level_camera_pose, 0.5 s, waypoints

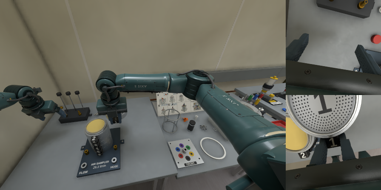R -123 369 336, -2 100 9, 98 1 18, 25. L -483 420 409, -5 94 32, 98 -1 17, 96. Base. Camera 571, 0 56 83, 100 0 0
R469592334498600509598501518025 L379605352495594532598499517096 B500500500

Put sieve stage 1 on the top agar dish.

R460593328498599511599500516015 L379605352495594533598499517096
